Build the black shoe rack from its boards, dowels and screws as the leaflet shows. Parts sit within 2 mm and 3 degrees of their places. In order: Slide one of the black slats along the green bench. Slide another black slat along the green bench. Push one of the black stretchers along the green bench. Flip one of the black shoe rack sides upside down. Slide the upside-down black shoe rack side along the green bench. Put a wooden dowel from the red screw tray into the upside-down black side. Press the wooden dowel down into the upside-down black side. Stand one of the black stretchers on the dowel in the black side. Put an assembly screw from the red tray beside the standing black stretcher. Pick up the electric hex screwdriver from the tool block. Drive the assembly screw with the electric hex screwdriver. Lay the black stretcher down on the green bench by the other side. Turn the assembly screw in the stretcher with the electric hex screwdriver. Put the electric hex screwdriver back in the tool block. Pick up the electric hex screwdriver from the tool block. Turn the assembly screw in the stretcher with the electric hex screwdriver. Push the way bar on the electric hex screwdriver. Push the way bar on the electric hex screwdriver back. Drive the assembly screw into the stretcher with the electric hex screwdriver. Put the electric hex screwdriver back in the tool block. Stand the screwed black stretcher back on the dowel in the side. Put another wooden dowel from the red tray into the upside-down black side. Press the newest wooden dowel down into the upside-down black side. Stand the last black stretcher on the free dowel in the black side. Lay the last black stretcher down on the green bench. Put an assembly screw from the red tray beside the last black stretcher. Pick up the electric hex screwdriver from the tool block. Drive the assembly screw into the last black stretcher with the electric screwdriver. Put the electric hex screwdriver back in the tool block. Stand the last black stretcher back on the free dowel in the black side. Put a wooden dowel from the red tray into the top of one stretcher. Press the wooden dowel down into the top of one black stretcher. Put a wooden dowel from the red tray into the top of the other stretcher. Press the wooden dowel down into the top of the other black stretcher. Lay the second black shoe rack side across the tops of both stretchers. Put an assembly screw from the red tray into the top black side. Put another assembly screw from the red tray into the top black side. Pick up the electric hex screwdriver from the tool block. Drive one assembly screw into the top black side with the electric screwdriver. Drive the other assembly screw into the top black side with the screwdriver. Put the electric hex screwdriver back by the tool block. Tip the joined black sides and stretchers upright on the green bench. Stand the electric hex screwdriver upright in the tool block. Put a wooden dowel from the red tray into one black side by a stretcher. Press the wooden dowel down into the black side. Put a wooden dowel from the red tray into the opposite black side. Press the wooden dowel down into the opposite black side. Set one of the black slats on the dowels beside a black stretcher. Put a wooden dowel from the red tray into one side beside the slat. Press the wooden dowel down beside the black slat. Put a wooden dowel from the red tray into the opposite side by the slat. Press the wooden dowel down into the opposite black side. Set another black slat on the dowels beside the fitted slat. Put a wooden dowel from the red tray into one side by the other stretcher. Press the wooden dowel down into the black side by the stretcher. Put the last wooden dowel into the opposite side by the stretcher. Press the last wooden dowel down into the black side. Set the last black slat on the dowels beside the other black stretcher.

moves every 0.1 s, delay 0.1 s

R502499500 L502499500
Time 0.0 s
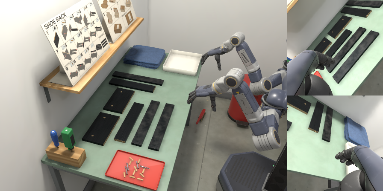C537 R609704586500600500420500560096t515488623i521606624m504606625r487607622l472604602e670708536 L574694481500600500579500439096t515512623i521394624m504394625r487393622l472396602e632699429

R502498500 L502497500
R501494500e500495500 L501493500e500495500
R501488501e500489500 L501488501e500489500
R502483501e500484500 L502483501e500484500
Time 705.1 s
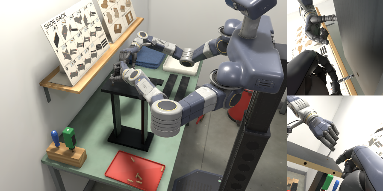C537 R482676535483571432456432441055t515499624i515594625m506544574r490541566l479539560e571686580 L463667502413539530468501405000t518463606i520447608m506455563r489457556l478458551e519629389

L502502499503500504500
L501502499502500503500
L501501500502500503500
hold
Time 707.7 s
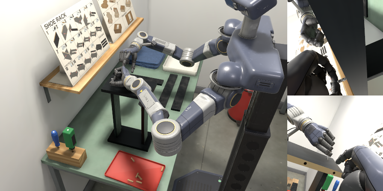C537 R482676535483571432456432441055t515499624i515594625m506544574r490541566l479539560e571686580 L463672501410531532468503405000t518463606i520447608m506455563r489457556l478458551e521647386

L502503500
L502503500
hold
Lt502495498i500506496
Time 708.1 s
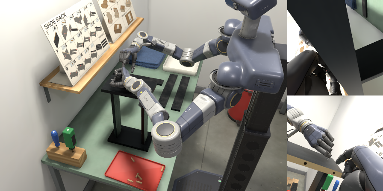C537 R483676535483571432456432441055t515499624i515594625m506544574r490541566l479539560e571686580 L464673502410531532468503405000t518463606i520447608m506455563r489457556l478458551e521649386

Lt502494497
Lt502493496i501507495
Lt502496498i501504497
Lt500499499i500501499
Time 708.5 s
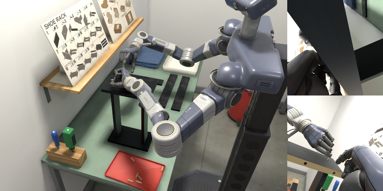C537 R482676535483571432456432441055t515499624i515594625m506544574r490541566l479539560e571686580 L463673501410531532468503405000t518463606i519447608m506455563r489457556l478458551e521649386

Lt500501500i500499500
Lt500502500i500498500
Lt500504500i499496500
Lt500506500i499493500m500500501r500500501l500500501
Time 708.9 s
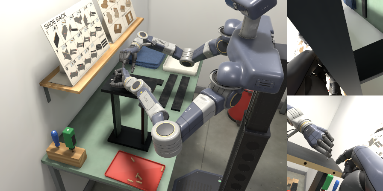C537 R482676535483571432456432441055t515499624i515594625m506544574r490541566l479539560e571686580 L463673502410531532468503405000t518465606i519446608m506455563r489457556l478458551e521649386

Lt500507501i499490500m500501505r500502504l501502503
Lt500503500m500502507r500501503l501503504
Lm500502508r500502506l500501503
Lm500500506l500501502
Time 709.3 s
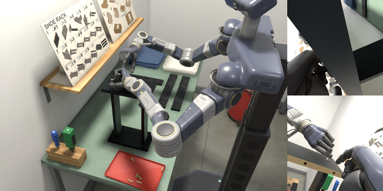C537 R482676535483571432456432441055t515499624i515594625m506544574r490541566l479539560e571686580 L463673501410531532468503405009t518471606i518436608m506457568r490459559l479460554e521649386

Lm500499504r500500504l500500502
Lr500499503
Lr500500502l501500502
Lm500500501r500500502
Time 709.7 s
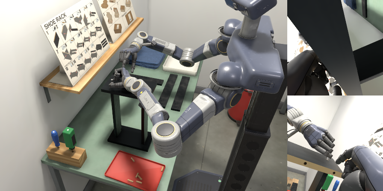C537 R482676535483571432456432441055t515499624i515594625m506544574r490541566l479539560e571686580 L463673501410531532468503405009t518470606i518435608m506456573r490459565l478460557e521649386

L502499499l500500502
L505498498r500500501l500500502
L510495497
L516489495
L520483493
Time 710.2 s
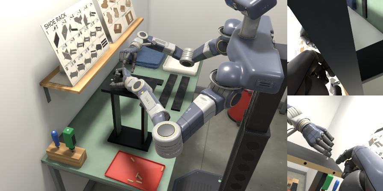C537 R482676535483571432456432441055t515499624i515594625m506544574r490541566l479539560e571686580 L465673501410531532468503405009t518470606i518435608m506457574r490459566l478461559e522649385

L520477493
L516473495
L511478497
L508486498
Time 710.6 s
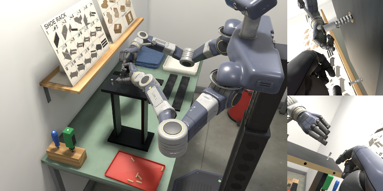C537 R483676535483571432456432441055t515499624i515594625m506544574r490541566l479539560e571686580 L473663498410531532468503405009t518470606i518435608m506457574r490459566l478461559e524642381

L504492499
hold
hold
hold
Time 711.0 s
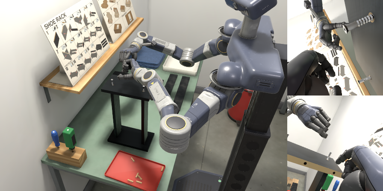C537 R482676535483571432456432441055t515499624i515594625m506544574r490541566l479539560e571686580 L474659497410531531468503405009t518470606i518435608m506457574r490459566l478461559e525637381

Lt500501502i499499502m500500501
Lt500507510i499491511m499499512r500501505l501501501
Lt500522517i498476517m498490532r500501523l502503513
Lt499534515i502466513m497462546r498477549l499491538
Lt498533507i504472505m498441537r496444550l493459547
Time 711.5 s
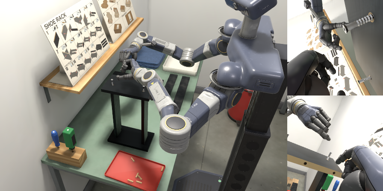C537 R482676535483571432456432441055t515499624i515594625m506544574r490541566l479539560e571686580 L474659497410531532468503405034t518484620i516418623m505453597r490462581l480464567e525637381

Li505486500m500455519r498442531l491438530
Lt498509499i503494499m501474502r500460507l494446505
Lm500489499r501481498l499474494
Lr500489498l501490495
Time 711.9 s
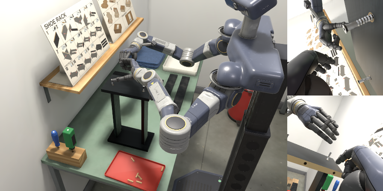C537 R482676535483571432456432441055t515499624i515594625m506544574r490541566l479539560e571686580 L474659498410531532468503405096t516512623i521395624m504399625r487402623l471402606e525637381

Lm500496500
Rm500500501
Rt500497500i502503500m500501512r500498505l500499501
Rt500493500i504508500m499509532r499500523l501497513 Ll500499499
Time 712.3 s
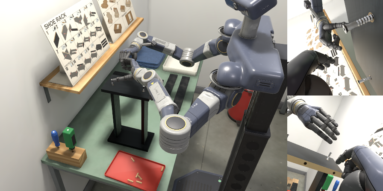C537 R482676535483571432456432441055t515499624i515595625m506544575r490541567l479539560e571686580 L474659497410531532468503405096t515512623i521394624m504394625r487393622l472396603e525637381

Rt500491499i505509500m498538547r497525549l499509538
Rt500492498i504507499m498559537r498558549l494542546
Rm499545519r499559530l492565528
Rm500526501r500537508l494552506
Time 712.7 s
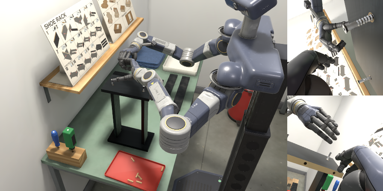C537 R482676535483571432456432441091t515489623i520603625m504588625r487577622l475561607e571686580 L474659497410531532468503405096t515512623i521394624m504394625r487393622l473399604e525637381

Rt500499500m500511499r500517498l499526494
Rr500510498l500509495
Rl500505497
hold
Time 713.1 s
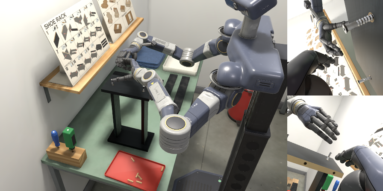C537 R482676535483571432456432441096t515487623i520603625m504605625r488605622l472602603e571686580 L474659497410531532468503405096t515512623i521394624m504394625r487393622l473399604e525637381

hold
R503500499498501501500t500507501i501493500m500492500r500492500l500495503 L504495499502497498500t500488501i500507501m500508500r500508500l499507504
R504500497497501503500t500512501i501489500m500487500r500488500l501492505 L507490497504494495500t500484501i500512501m500512500r500512500l500511505
R506500496497502504500t500514501i500488500m500488500r500488500 L509484496506491493500t500486501i500513501m500512500r500512500l500512504
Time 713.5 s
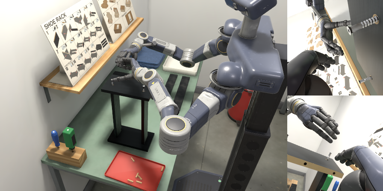C537 R483676534482569430457431442093t515492624i521599626m504602625r488602622l472602604e572686579 L475658497410533529471506405092t515505624i521399625m504398625r487398622l473403606e525638381

R507501495496503505500t500513500i500489500m500488500r500488500l501493503 L511481495508489492500t500490500i500512500m500512500r500512500l500505502
R508502495495503506500t500513500i500487500m500488500r500488500l500489503 L512479495509487491500i500505500m500505500r500505500l500502500
R508501495495503506500t500513500i500488500m500488500r500488500l499488502 L511478494510486491500i500504500m500505500r500505500
R508501495495504505500t500502500i500499500m500497500r500493500l499493500 L511478494510487491500t500495500m500501500r500504500l500501500
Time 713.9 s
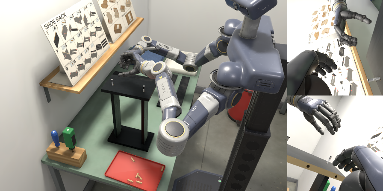C537 R485677532473563427460424449060t515509624i521583625m504585625r488586622l473587610e576692576 L479650494411542518489520403066t515493624i521412626m504411625r487410622l473412609e524643382

R508502495495504505500t501514499i500495500m500497500r500494500l500495499 L511479494510487491500t501480498i500510500m500506500
R508502495495503506500t500501500i500497500m500497500r500497500l500502499 L508484493509486491500t500496500i500502500m500502500
R507501495494503506500t500503500m500495500r500496500l500498500 L502490492508487490500t499505500m500502500e491493511
R507501495494503505500t500506500i500496500m500498500 L493502490507487489500
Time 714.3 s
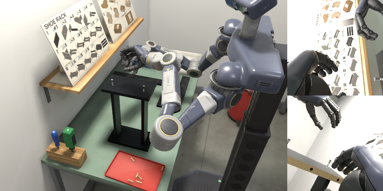C537 R488677530464555424464417457046t515517624i521578625m504580625r488579622l473582609e582699571 L483643491415552508513534407051t516482624i521417626m504415625r487414622l473412609e519644387

R508502494495503505500t502526495i500487498m500494499 L485514486507487488500
R507502494495503506500t500506499i500496499m500498499 L478525484506488487500
R507501494495503506500t499492500i500504500m500499500 L473530482505488486500
R508502494495503505500t499484502 L472533482505488486500e505519496
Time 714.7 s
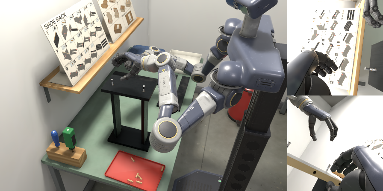C537 R490678528456545422470411466027t516530622i521570624m504576624r488577622l472580609e587704565 L475651485426568498537538415061t515491624i521415626m504415625r487414622l473412609e519647388

R508502494495504505500 L472533482505489487500e506518497
R508502495495504506500 L471533482505489487500e505517499
R508501495495503506500 L471533482505488486500e503515501
R507502494495503505500 L472534482505488486500e502515503
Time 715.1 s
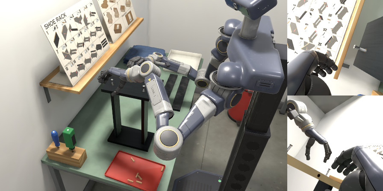C537 R493678525449535422476407474044t515517624i521577625m504577625r488577622l472580609e593709558 L462667476443582493559534427061t515491624i521415626m504415625r487414622l473412609e522655387

R507502494495503505500 L472533482506488487500e501513505
R508502494495503506500 L471533482506488487500
R508501494495503506500 L471533482505489487500
R507501494495503506500 L471533482505489486500
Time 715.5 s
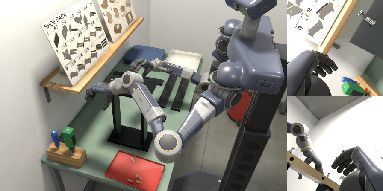C537 R495679522442525422482403482044t515517624i521577625m504577625r488577622l472580609e598712552 L450683468464593492577525442062t515491624i521415626m504415625r487414622l473412609e522661388

R507502495495503506500 L471534481505488486500
R507502495495503505500 L471534482505488487500
R507502494495503505500 L470533483505489487500e490502515
R508502494495504506500 L464530487505490489500e485497521
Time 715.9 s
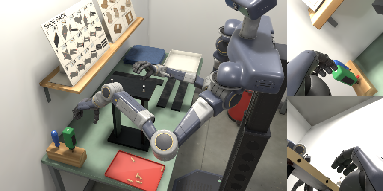C537 R497679520437514424490401490044t515517624i521577625m504577625r488577622l472580609e602714546 L437698460486599495590510458062t515491624i521415626m504415625r487414622l473412609e520665393

R508502495495504506500 L458526492504491491500
R507501496495503505500 L458518500502494494500
R505501497496502504500 L462509507501497498500
R505501498497501503500 L473502509
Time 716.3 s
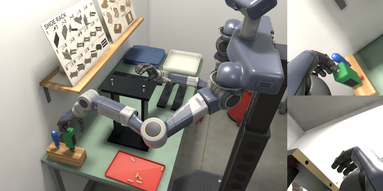C537 R500680518432503427497400498044t515517624i521577625m504577625r488577622l472580609e606715541 L420709458500600499595500469062t515491624i521415626m504415625r487414622l473412609e512663406

R504500498498501502500 L483499507
L493498504
R502499499 L499498501500500501500
hold
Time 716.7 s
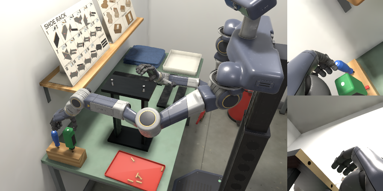C537 R500680517431500428500400500044t515517624i521577625m504577625r488577622l472580609e607715540 L413710460500600499595500469062t515491624i521415626m504415625r487414622l473412609e508660416

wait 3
L502499501
L502498501
hold
R502500500
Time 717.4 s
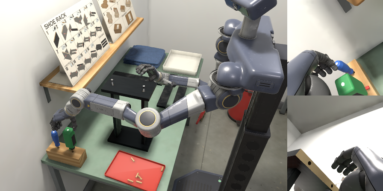C537 R500680517431500427500400500044t515517624i521577625m504577625r488577622l472580609e607715540 L413709460499600499595500469062t515491624i521415626m504415625r487414622l473412609e508660416

hold
hold
R499499498 L501506500
R495499494 L501514500
R492499491 L501523501500501500500
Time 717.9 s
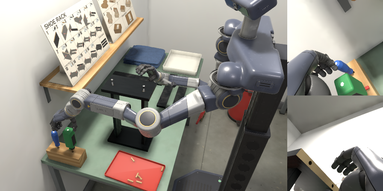C537 R500680516431500427500400500044t515517624i521577625m504577625r488577622l472580609e607715540 L413711460500600499595500469062t515491624i521415626m504415625r487414622l473412609e508661417

R490500488 L500528501
R489500487 L501531500499501500500
R489499487 L502530500
R491499489 L502527500
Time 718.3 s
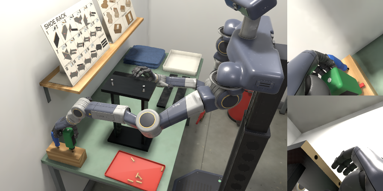C537 R495680511431500427500400500044t515517624i521577625m504577625r488577622l472580609e603714543 L412724460500600498595500468062t515491624i521415626m504415625r487414622l473412609e508666420

R493499491 L502521500
R496500495500501501500 L502513500
R499499497 L502507501
R500499499 L502503500
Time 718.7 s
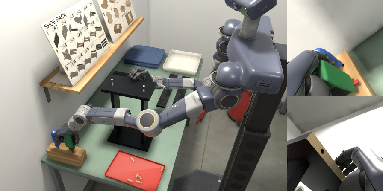C537 R491680507431499428500400500044t515517624i521577625m504577625r488577622l472580609e600714544 L412733461500600498595500468062t515491624i521415626m504415625r487414622l473412609e509669424

hold
hold
Rt500504500i500496500m500496500r500496500l500496500 Lt500496500i500504500m500504500r500504500l500504500
Rt500505500r500495500 Lt500495500m500505500r500505500l500505500
Ri500496500m500496500r500495500l500496500 Li500504500m500505500r500505500
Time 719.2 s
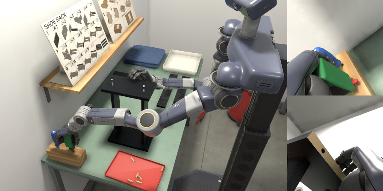C537 R491680507431499428501400500041t515519624i521575625m504575625r488575622l472578609e600714544 L412733460499600498595500468058t515490624i521417626m504417625r487416622l473415609e509669425

Rt500504500i500496500m500496500r499495500l500495500 Lt500496500i500505500m500505500r500505500l500504500
Ri500496500m500496500r499495500l500495500 Lt500496500i500505500m500505500r500505500l500505500
Rt500503500i500496500m500496500r500495500l500495500 Lt500496500i500505500m500505500r500505500
Rt500503500i500496500m500496500r500495500l500495500 Lt500501500i500506500m500505500r500505500l500504500
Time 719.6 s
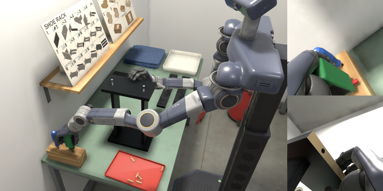C537 R491680507431499428501400500031t515523624i521570625m504570625r487569622l472572609e600714544 L412733460499600498595500468047t515485624i521423626m504423625r487422622l473421609e509669425

Rt500503500i500496500m500496500r500495500l500495500 Li500506500m500505500r500505500l500505500
Rt500503500i500496500m500496500r500495500l500495500 Lt500499500i500501500m499500500r500505500l500506500
Rt499503500i500496500m500496500r500495500l500495500 Lt502477496i500509498m500504499r500504500
Rt499504500i500496500m500496500r500495500l500494500 Lt504458487i499519495m500509497
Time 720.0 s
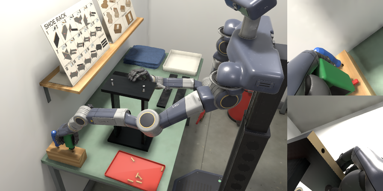C537 R491680507431499428501400500023t516527624i521565625m504565625r487563622l472566609e600714544 L412733461499600498595500468044t515484624i521425626m504425626r487429622l472427609e509669424

Rt500504500i500496500m500496500r500495500l500494500 Lt506451477i499528490m501515494
Rt500504500i500496500m500496500r500499500l501494500 Lt505455479i499529490m501516495
Rt500504500i500496500m500496500l501494500 Lt506453477i500532489m501519494r500504500l500504500
Rt500504500i500495500m500495500l500494500
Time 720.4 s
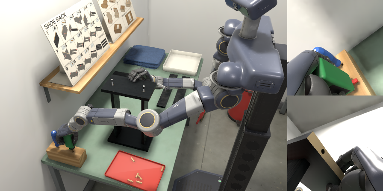C537 R491680507431499428501400500014t515531624i521560625m504560625r487560622l472559609e600714544 L412733460500600498595500468036t515476624i520426625m504426625r487430622l472428609e509669425

Rt500501500i500499500m499500500r500498499l500499500 Lm500519494
Rt502520493i499491496m500496497r501496499
Rt505539481i499481491m501491495r501494498l501500499
Rt507548470i499474487m501486493r501493497l501498499
Rr501492497l501496499
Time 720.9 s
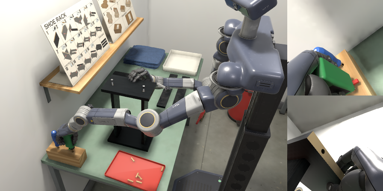C537 R491680507431499428501400500010t515533624i521558625m504559625r488559622l472558610e600714544 L412733460499600498595500468035t515476624i524427626m505425625r488434622l472432609e509669425

Ri498473486m500485493
Rt507546471l502495499
hold
hold
L503493501e498495497
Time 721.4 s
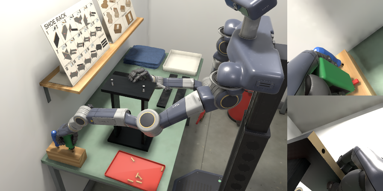C537 R491680507431499428501400500009t515534624i521558625m502558625r488559622l472557610e600714544 L412733460499600498595500468035t514476624i524427626m505425625r488434622l472432609e509669425

L503485500
L502472500t508454476m500520493
L503460500
L506451499
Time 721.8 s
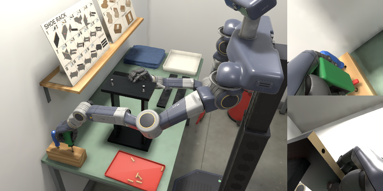C537 R491680507431499428501400499009t515534624i521558625m502558625r488559622l472557610e600714544 L412726460499600498595500468035t515476624i525427626m506425625r488434622l472432609e509667421

L510447500501502500500
L522450502501505499500e503486476
L533455504500508499500e506487471
L539458505500509499500t508454477i495532488
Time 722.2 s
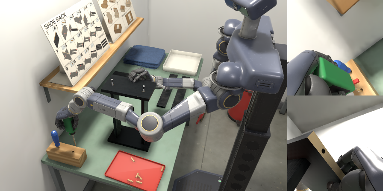C537 R491680507431499428501400500009t515534624i521558625m502558625r488559622l472557610e600714544 L419705461499600499593500463035t516476624i525427626m506425625r488434622l472432609e509661411

L539458505500509499500
L539459506500509499500
L539459506501510500500
L539459506501510499500e506487484
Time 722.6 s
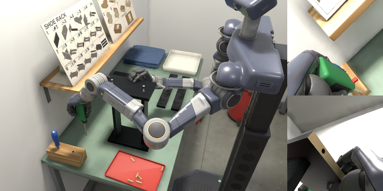C537 R491680507431499428501400500009t515534624i521558625m502558625r488559622l472557610e600714544 L436687463499600499587500451035t520477624i519426625m504427625r488434622l472432609e513658400

L539458505500509499500t502453477i501532489m500517494e504483487
L539458506500509499500e503483490
L539458506501510499500e502485493
L539458506501510499500e502483493
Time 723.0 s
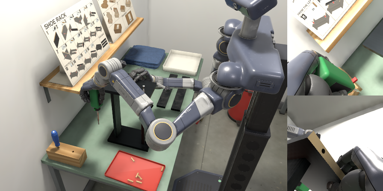C537 R491680507431499428501400500009t515534624i521558625m502558625r488558622l472557610e600714544 L453670465499600499579500439035t520477624i518426625m503428625r488434622l472432609e516652393

L539458506500510499500t501453477e501482495
L538458506500509499500e500480497
L538458507501509500500e500480498
L539458507501510500500t500453477m502517494
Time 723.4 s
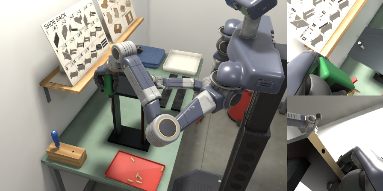C537 R491680507431499428501400500009t515534624i521558625m502558625r488558622l472557610e600713544 L469652467499600499570500429035t518477624i518426625m503428625r488434622l472432609e517644390

L539458506500510499500
L539458506500510499500
L539459508501510499500e498475506
L539465517501510499500e492481515
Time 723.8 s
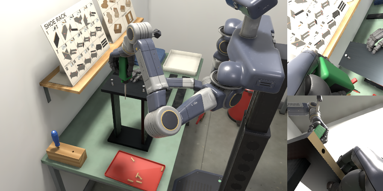C537 R491680507431499428501400500009t515534624i521558625m502558625r488558622l472557610e600713544 L486635469499600499559500419035t517477624i518426625m503427625r487434622l472432609e517635391

L538473526501510499500e485487527
L530488534500509499500t501454477e486491525
L520501536500507499500e490492520
L513505528501505500500
